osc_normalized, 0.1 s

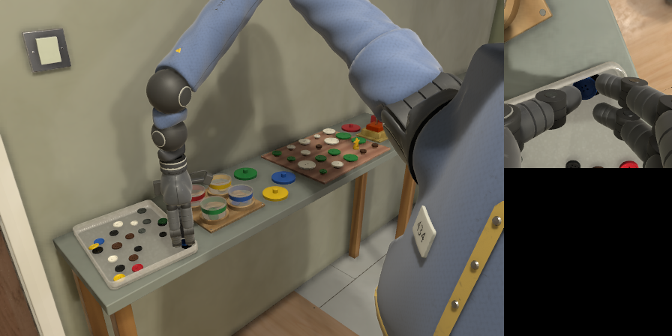R 538 -449 37, 0 0 -100, -17 98 0, 11, tips 0 -18 176, 15 16 178, -15 16 178. Base. Camera 387 376 612, -2 -90 -44, -100 4 -3

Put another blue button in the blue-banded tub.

[-0.002, 0.004, -0.004, 0.000, 0.000, 0.000, 0.95, 0.000, 0.014, 0.000, 0.000, -0.015, 0.001, 0.000, -0.015, 0.001, 0.000, 0.000, 0.000]
